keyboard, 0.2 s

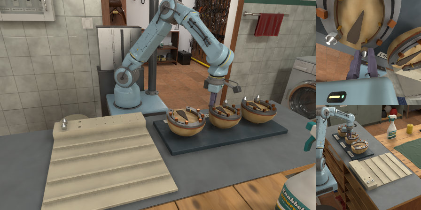R 242 364 794, 0 100 1, -50 1 -87, 17. Base. Camera 486, 1 44 90, 100 -3 0

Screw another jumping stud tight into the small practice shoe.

> a1 r1 w1 e12 x17
